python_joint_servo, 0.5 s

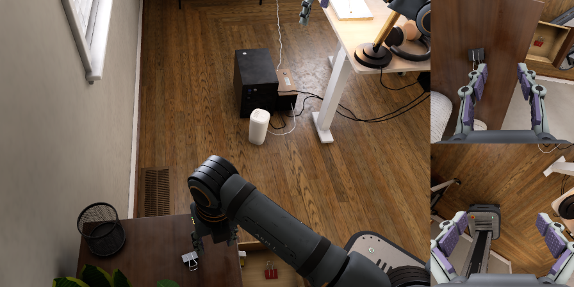R joints 55 0 59 0 -113 0, 641 -215 1015, 0 0 -100, 0 -100 0, 106. L joints 9 49 89 50 -98 -34, 453 470 898, 0 -1 -100, -54 -84 1, 50. Torso joints 769. Camera 251 721 1614, 40 -49 -78, -77 -63 0
right.servo_j([0.956, -0.001, 1.027, -0.001, -1.980, 0.000])
right.gripper.move(0.106)
left.servo_j([0.151, 0.863, 1.546, 0.870, -1.706, -0.589])
left.gripper.move(0.050)
torso.move(0.769)

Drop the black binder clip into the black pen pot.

right.servo_j([0.954, 0.001, 1.031, 0.001, -1.983, 0.000])
left.servo_j([0.359, 0.762, 1.251, 0.714, -1.686, -0.760])
